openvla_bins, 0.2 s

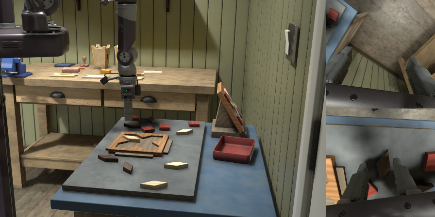R -129 25 1469, 0 96 27, -8 -27 96, 43. L -168 -324 1697, -2 96 27, -32 -26 91, 94. Base. Camera 488, 1 -96 -27

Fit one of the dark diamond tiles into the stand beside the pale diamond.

127 129 132 127 125 128 117 128 128 128 128 128 128 255 128 128 128
